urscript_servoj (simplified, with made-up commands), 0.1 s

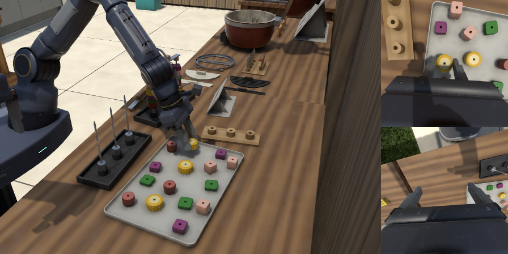R joints -10 12 7 90 -21 85 19, 422 -201 252, 0 0 -100, 0 100 0, 110. L joints 4 39 5 91 -50 33 -138, 605 238 45, 42 6 -91, 14 -99 0, 39. Torso joints 458. Base. Camera 1011 -494 627, -41 74 -54, 88 48 0
right: servoj([-0.1694, 0.2009, 0.1191, 1.5688, -0.3601, 1.4829, 0.3396])
right: rq_move(0)
left: servoj([0.0701, 0.6745, 0.0958, 1.5955, -0.8689, 0.5757, -2.4136])
left: rq_move(165)
set_torso([0.458])
set_base([0.000, 0.000, 0.0000])

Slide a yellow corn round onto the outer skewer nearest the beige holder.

left: servoj([0.0522, 0.5615, 0.1392, 1.6385, -0.8219, 0.6651, -2.4385])
left: rq_move(173)
set_base([0.000, 0.000, -0.0003])
